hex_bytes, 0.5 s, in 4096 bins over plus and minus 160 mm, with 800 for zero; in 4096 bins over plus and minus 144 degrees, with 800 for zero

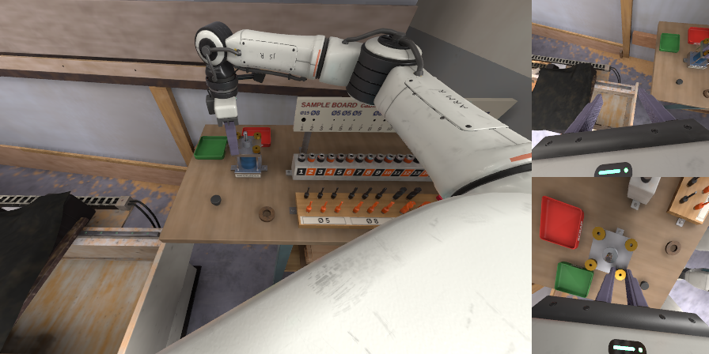R -97 356 417, 0 100 0, 17 0 -99, 23. L -447 166 125, -14 86 48, 96 -1 29, 85. Base. Head -26 50. Camera 490, 0 77 64, 100 0 0

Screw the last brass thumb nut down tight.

800800800800800801B4080080080080080080056F800800800800800
